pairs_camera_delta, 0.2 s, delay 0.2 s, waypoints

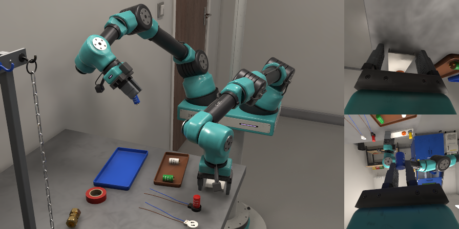R -125 -75 1306, 69 72 7, 27 -34 90, 20. L 134 227 1245, 2 83 56, -97 -12 21, 76. Camera 1574, 2 -91 -40

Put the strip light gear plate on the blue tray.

R: position x=-1 y=+0 z=+1 grip=-20 | L: position x=+0 y=+0 z=+0 rotation rx=-0.1 ry=+0.0 rz=+0.0 grip=-40
